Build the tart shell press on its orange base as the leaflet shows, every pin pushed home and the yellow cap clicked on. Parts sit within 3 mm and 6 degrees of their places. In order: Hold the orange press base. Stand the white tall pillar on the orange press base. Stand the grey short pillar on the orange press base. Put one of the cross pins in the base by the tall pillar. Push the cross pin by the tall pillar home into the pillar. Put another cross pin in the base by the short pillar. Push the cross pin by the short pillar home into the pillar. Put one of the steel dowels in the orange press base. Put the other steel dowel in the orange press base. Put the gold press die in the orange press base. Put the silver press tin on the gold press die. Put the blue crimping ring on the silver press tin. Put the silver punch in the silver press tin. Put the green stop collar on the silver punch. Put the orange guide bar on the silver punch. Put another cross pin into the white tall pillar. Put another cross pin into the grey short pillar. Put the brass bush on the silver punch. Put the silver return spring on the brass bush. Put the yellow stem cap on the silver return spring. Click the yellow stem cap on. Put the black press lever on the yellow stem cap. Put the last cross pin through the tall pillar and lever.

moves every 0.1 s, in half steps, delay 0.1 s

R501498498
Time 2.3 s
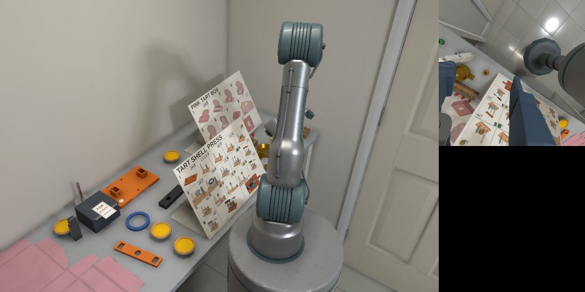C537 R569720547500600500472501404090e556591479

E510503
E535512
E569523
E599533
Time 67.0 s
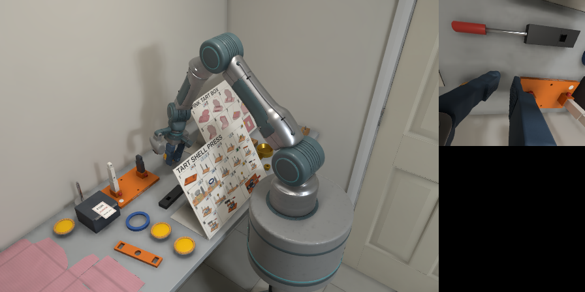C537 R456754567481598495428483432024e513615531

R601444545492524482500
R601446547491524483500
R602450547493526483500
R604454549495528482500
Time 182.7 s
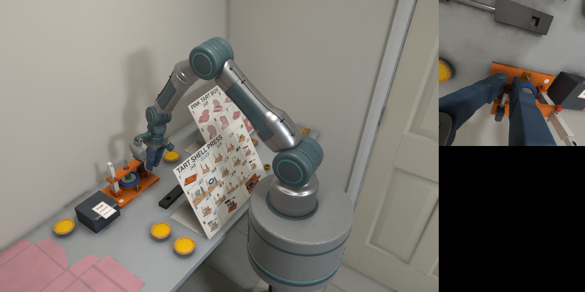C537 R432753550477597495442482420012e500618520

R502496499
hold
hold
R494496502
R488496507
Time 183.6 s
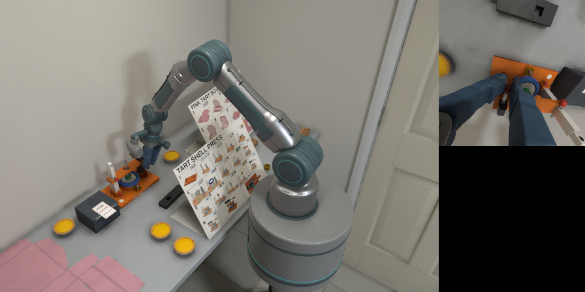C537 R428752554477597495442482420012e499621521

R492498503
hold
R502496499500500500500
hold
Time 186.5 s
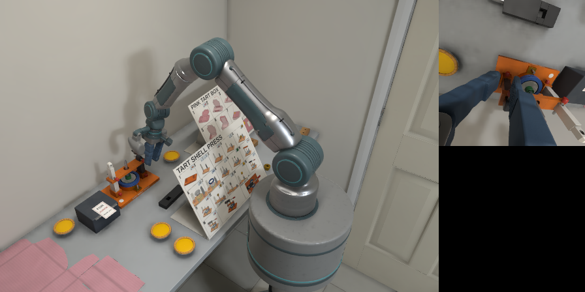C537 R430750556477597495442482420024e501619522

R550476506500492500500
R573468517502486499500
R591464530500486497500
R600462536499488498500
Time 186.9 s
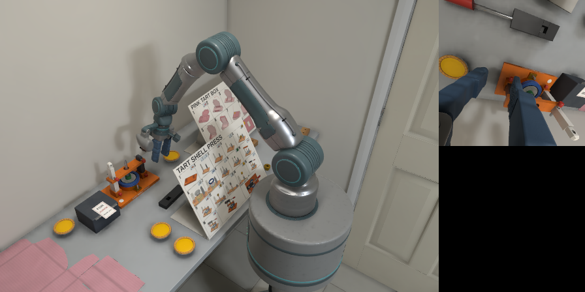C537 R440746558477597494447483417046e507614523

R604462542499492498500
R604462546
R602462548
R600462550502502499500
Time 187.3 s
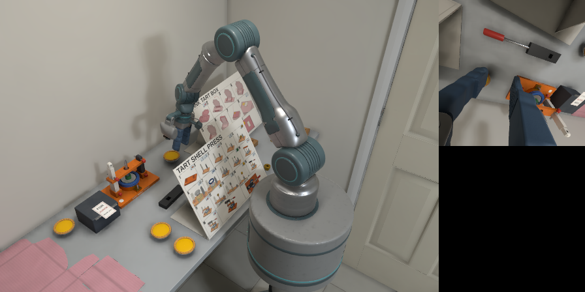C537 R462738567478597493452483414046e521606526

R600462554504502500500
R600464556506502499500
R600466556506500499500
R598468557506498499500
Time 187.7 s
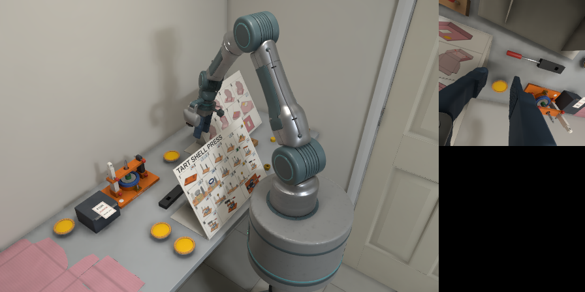C537 R483731579477597495451484414046e534600527

R600468557508496498500
R603472555507494496500
R607480549509488495500
R611490543509484492500
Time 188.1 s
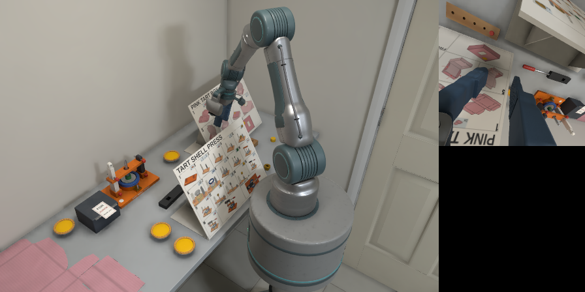C537 R505725591478598499454489412046e546597528

R614506524506478490500
R613522506503474488500
R605544482496474486500
R594560460493476486500
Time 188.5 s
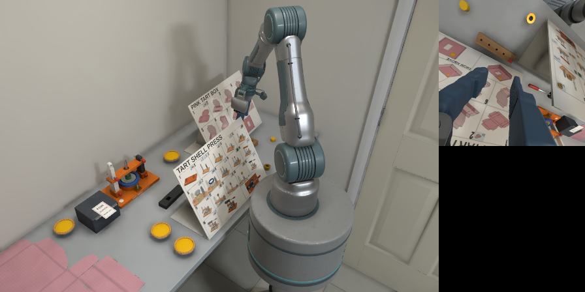C537 R529726597483599500468495406046e555597530

R581572444490478486500
R570576434488478487500
R559582434488480490500
R552586438490480492500
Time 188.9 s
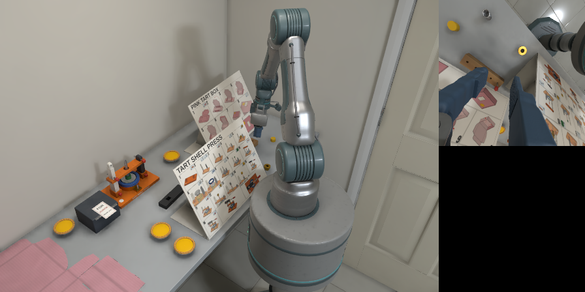C537 R546741587493599491484490402046e559601537

R545586449495482493500
R534580462500486496500
R522560474502492498500
R511536483
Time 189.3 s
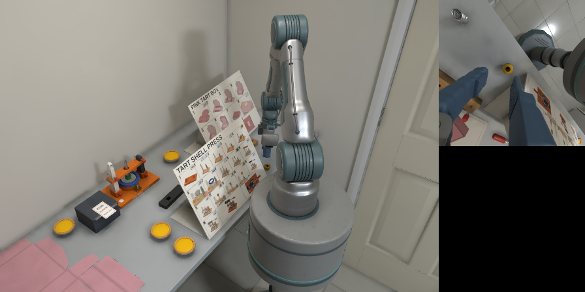C537 R556760577499599486496486401046e560609547

R504516492
hold
hold
hold
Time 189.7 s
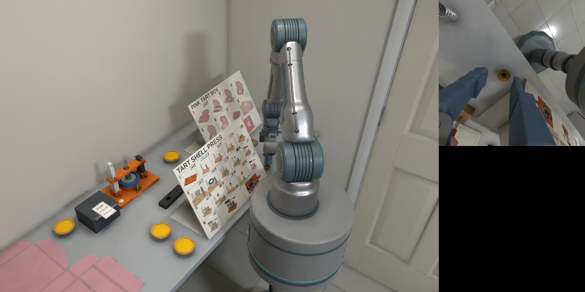C537 R557765575499599487497487401046e560612551

R500510496
R502524496
R502534496
R502534496
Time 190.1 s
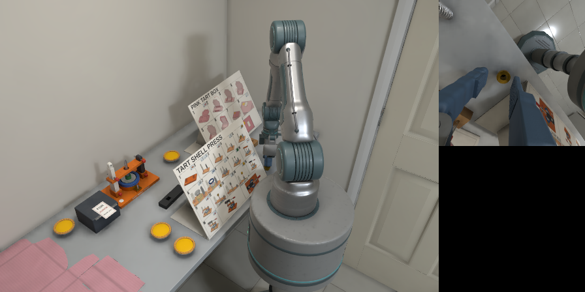C537 R557769575499599486497486401046e560614553

R502528496
R502518496500500500460
R500506498500500500460
R500500498500500500460
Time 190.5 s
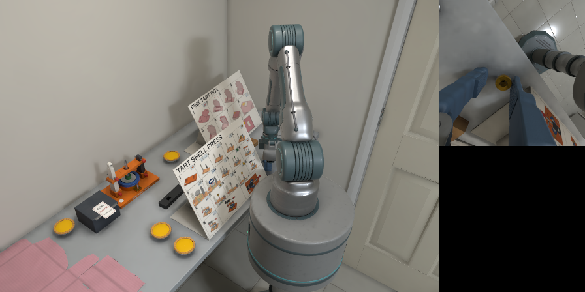C537 R557774574499599486497486401046e560619557

hold
R502498496500500500471
R502498496
R502496498
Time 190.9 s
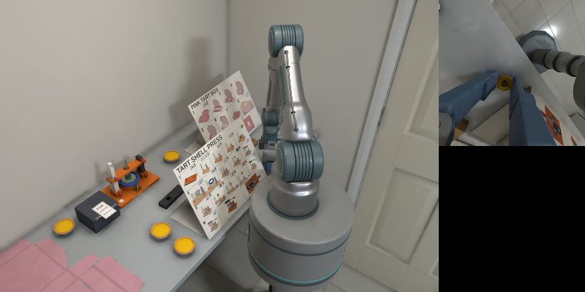C537 R557774574500599486497486401027e560620557

R502488498
R500474500502498500500
R496450510502492500500
R493428524504486500500
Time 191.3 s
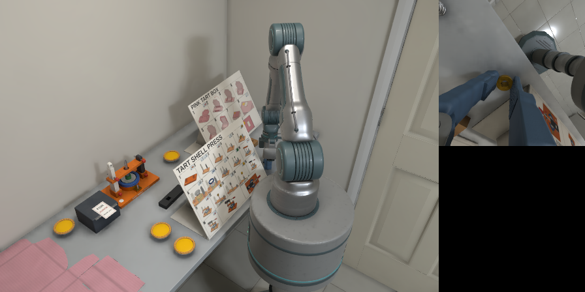C537 R557771575500599487498487401027e560618556

R484410542506484500500
R475402553510484500500
R463402562514484501500
R451406562516484501500
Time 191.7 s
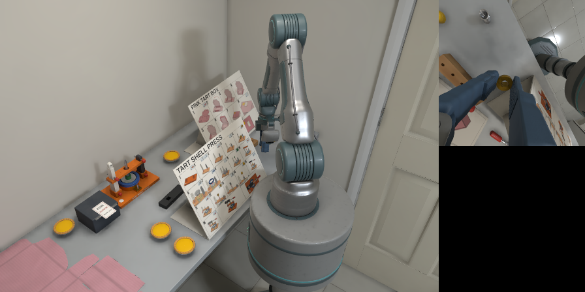C537 R552752585501600493510493401027e558607544

R439410559516484502500
R428414550514482502500
R415424534510482502500
R404434518504480501500
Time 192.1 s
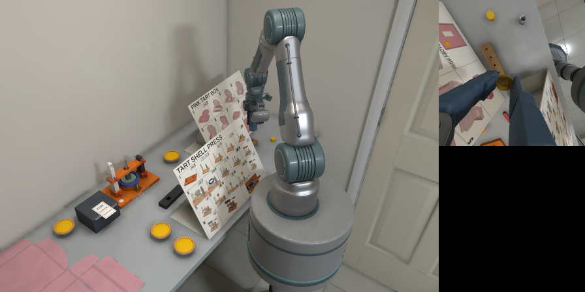C537 R535731597501600504525504403027e552598532

R393448500498480500500
R388460484494480500500
R389470467490478499500
R390476457488478498500
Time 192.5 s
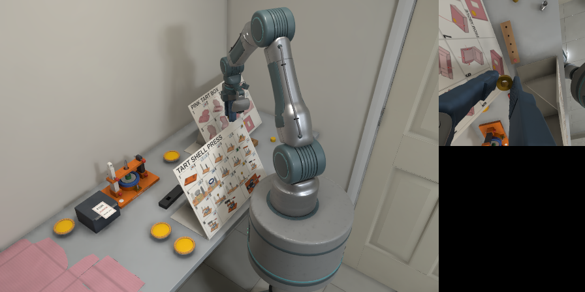C537 R514723596502600501538501407027e545598529

R389484448486480496500
R392490444485480495500
R395492442485480494500
R396494440485482494500
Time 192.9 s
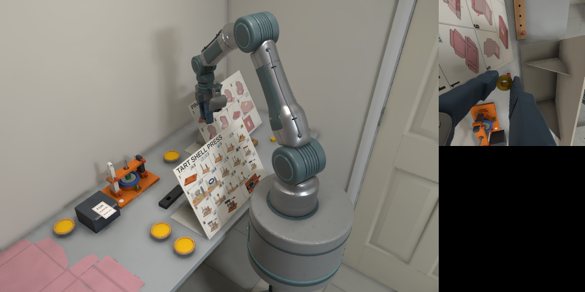C537 R490720585507599492552489415027e533601527

R395496438489482495500
R394498443492480497500
R391500450497480500500
R387504459502480504500
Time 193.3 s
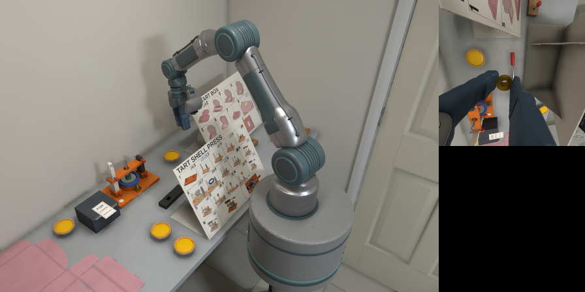C537 R467719573513598486563481424027e519607526

R386504460503480505500
R388504456503480506500
R391504450503482506500
R393506443503486506500
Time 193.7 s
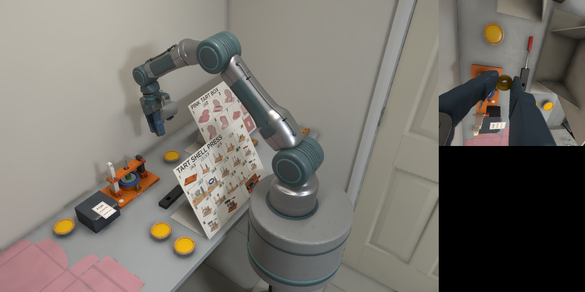C537 R439721563512599491575485436027e503617521

R398512437502488506500
R404520434501490504500
R418536437
R436548445500498500500
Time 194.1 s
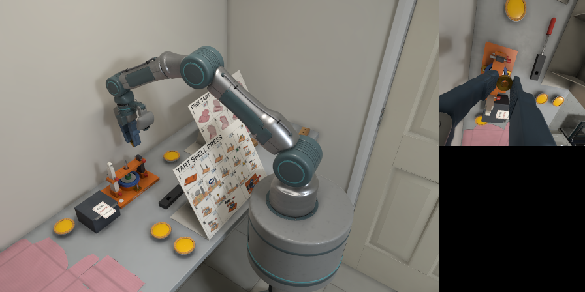C537 R418726550511599492579486441027e490627516

R464546465
R486534485
R500516497
hold
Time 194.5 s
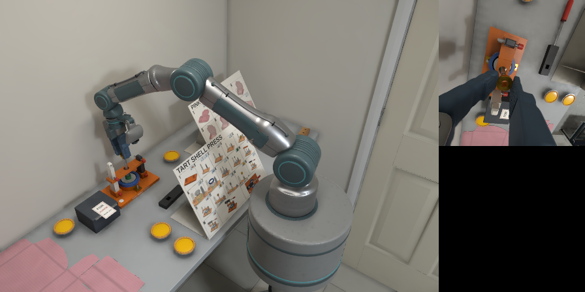C537 R413734545511599492580486441027e486633514

R503498500
hold
R502500499
R502506499
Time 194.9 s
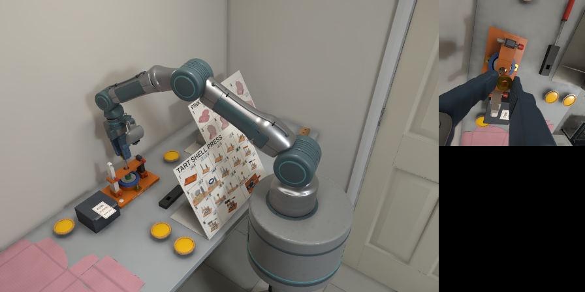C537 R413734545511599492580486441027e486633514

R500514500
R500522500
R502528499
R500536497
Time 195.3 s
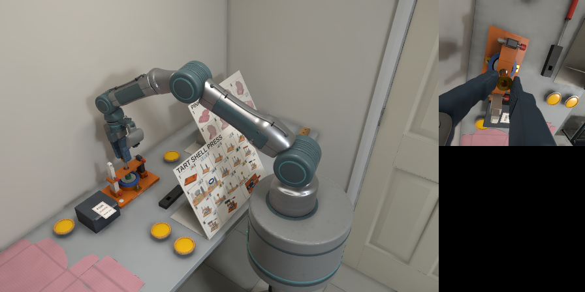C537 R412739546511599492580486441027e484636515

R500542497
R500534497
R502524499
R502516499
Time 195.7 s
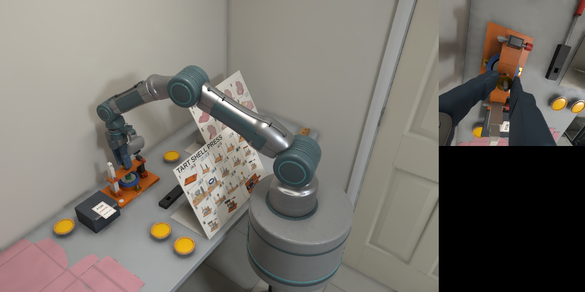C537 R412746545511599492580486441027e483640516

R502512499
hold
R503500498
hold
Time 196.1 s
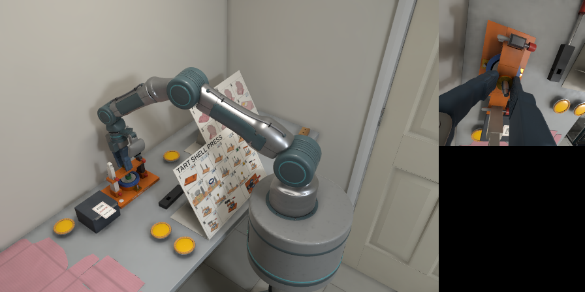C537 R412749546511599492580486441027e482641516

hold
R502496499500500500511
hold
hold
hold
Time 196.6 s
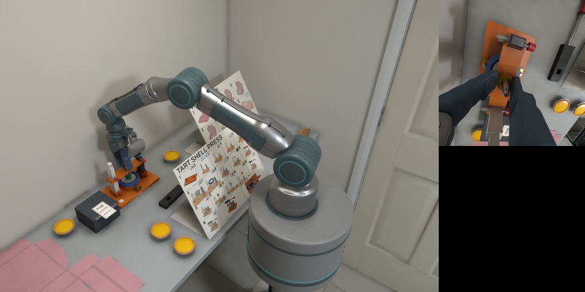C537 R412749546511599492580486441038e482641516

hold
R505492496
R505480496
R502456499
